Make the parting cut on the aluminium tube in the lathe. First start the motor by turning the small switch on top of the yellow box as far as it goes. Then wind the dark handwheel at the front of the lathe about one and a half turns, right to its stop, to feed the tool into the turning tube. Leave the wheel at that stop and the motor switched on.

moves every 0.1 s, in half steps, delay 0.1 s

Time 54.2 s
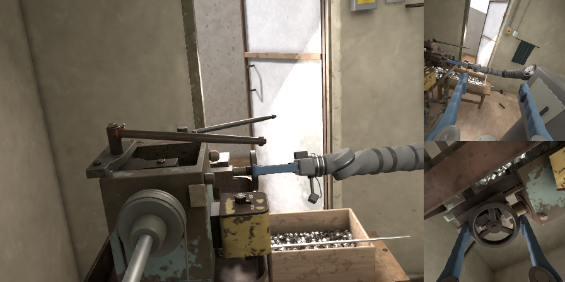C516 R518606529400499502498466406117e664612547 L598544402512518598598482491124e600615325

R499502503549502498500
R499502503588502496500e492454530
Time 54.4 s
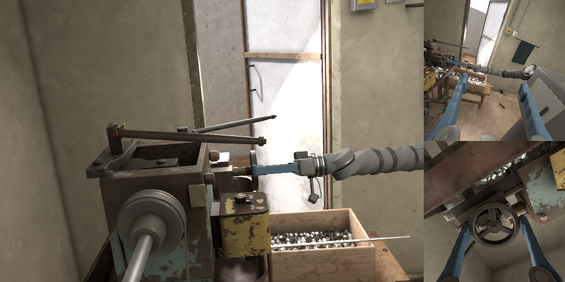C516 R518606529400499502498468405117e664611547 L598544402512517598598482491124e600615325

R499502503620502494500e489436538
R499502503642502493500e486426541
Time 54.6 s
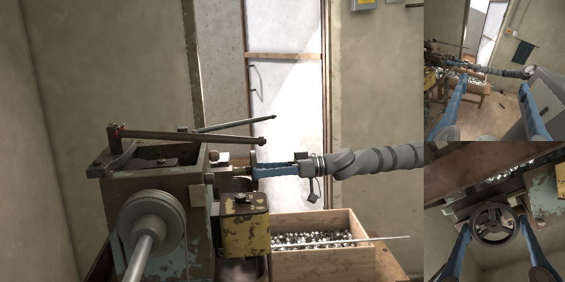C516 R518606529400499502498486401117e664609548 L598544402512517598598482491124e600615325

R499502503651502494500e484426538
R499502503655502494500e482428532
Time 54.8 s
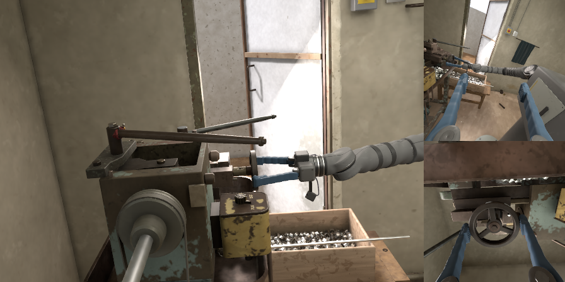C516 R518606529400500503497521402117e663604552 L598544402512518598598482491124e600615325

R499502503656500496500e482432528
R499502503656500496500
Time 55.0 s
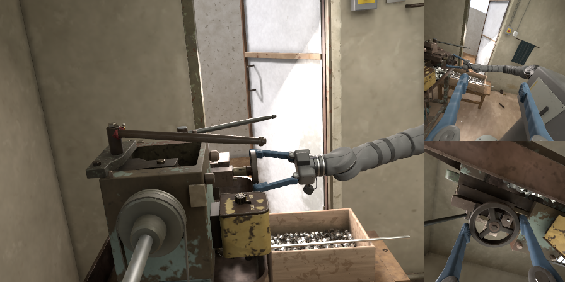C516 R518606529400500503498558418116e661598555 L598544402512518598598482491124e600615325

R499502503656500496500
R497502503655502494500
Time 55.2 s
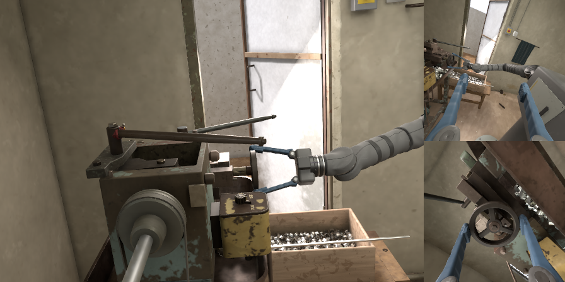C516 R518606529400500503498586449116e660593557 L598544402512518598598482491124e600615325

R497502503657502493500
R497502503658502495500e479448512
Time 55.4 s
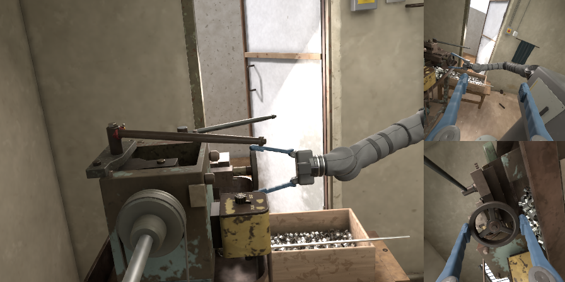C516 R518606529400500502499599487116e659589558 L598544402512518598598482491124e600615325

R497502503658500495500
R497502503656500496500
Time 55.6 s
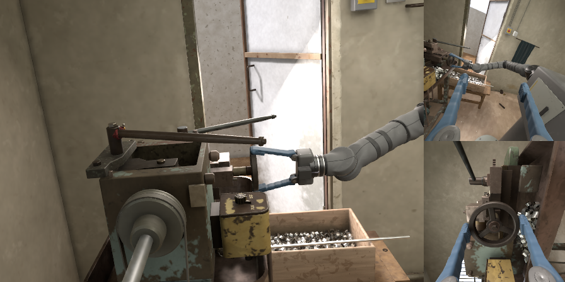C516 R518606529400500503501596528116e658586559 L598544402512518598598482491124e600615325

R497502503655500494500
R497502503655500494500
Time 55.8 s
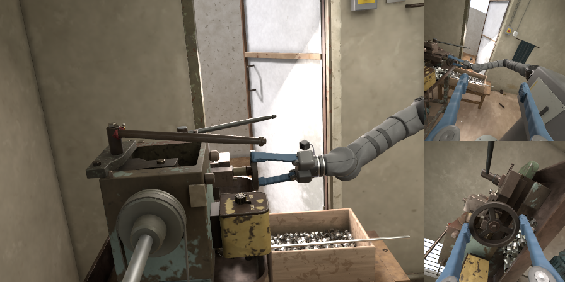C516 R518606529400500503501576565116e656582559 L598544402512518598598482491124e600615325

R497502503656500496500e479458503
R497502503658500495500e478456501
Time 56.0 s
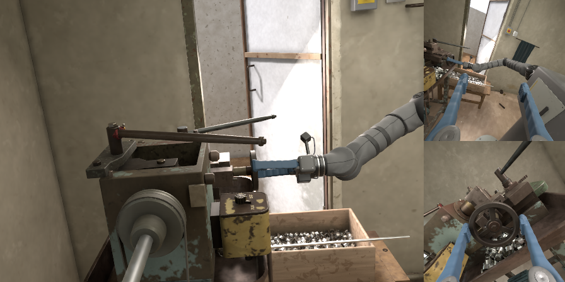C516 R518606529400500503502544590116e655579560 L598544402512518598598482491124e600615325

R497502503658500495500e476456500
R497502503655502494500e478460499
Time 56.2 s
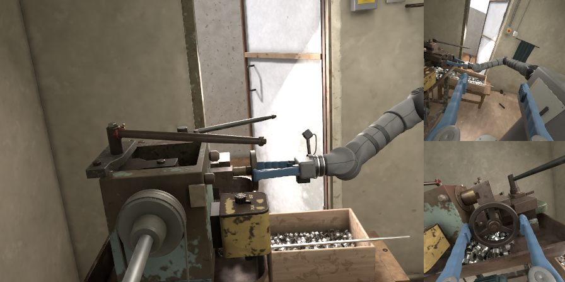C516 R518606529400500503502505600116e654575560 L598544402512518598598482491124e600615325

R497502503655502494500e477460497
R497502503655502494500e477462497
